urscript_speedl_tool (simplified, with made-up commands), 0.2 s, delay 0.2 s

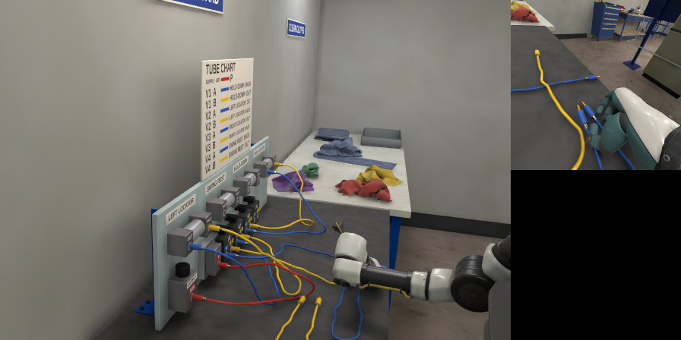R 332 671 1214, -15 90 41, 94 0 34, 10, tips 18 29 107, 18 64 108, 7 43 74, -10 40 66, -21 40 59. Base. Camera 1510, 1 26 96, 100 -3 0

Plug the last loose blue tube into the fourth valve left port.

speedl(in_tool([0.000, 0.000, 0.000, 0.00, 0.00, 0.00]), a=5)
rq_move(253)
set_thumb([0.000, 0.000, 0.000])
set_index([0.000, -0.011, 0.000])
set_middle([0.000, 0.000, 0.000])
set_ring([0.000, 0.000, 0.000])
set_little([0.000, 0.000, 0.000])
set_base([0.000, 0.000, 0.00])
